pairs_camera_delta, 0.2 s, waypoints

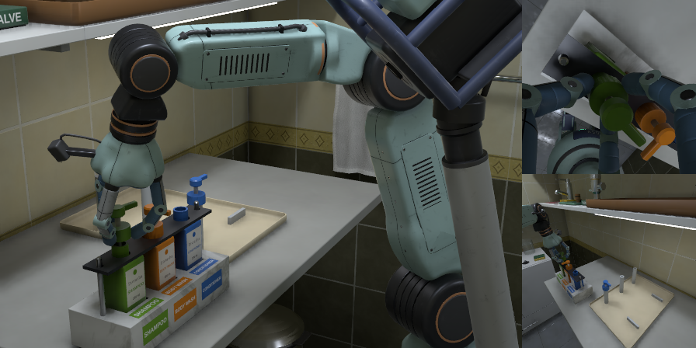R -197 75 1031, -21 85 48, 33 -40 86, 29, tips 0 -23 146, 19 10 146, -20 11 146. Base. Camera 1428, 0 -95 -32

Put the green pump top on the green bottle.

position x=+0 y=+3 z=+0 rotation rx=+0.0 ry=-0.2 rz=+0.5 grip=-15 thumb thumb_x=+0 thumb_y=+8 thumb_z=-3 index index_x=-8 index_y=-4 index_z=-3 middle middle_x=+8 middle_y=-7 middle_z=-4 | base forward=+0 left=+0 turn_left=+0.0
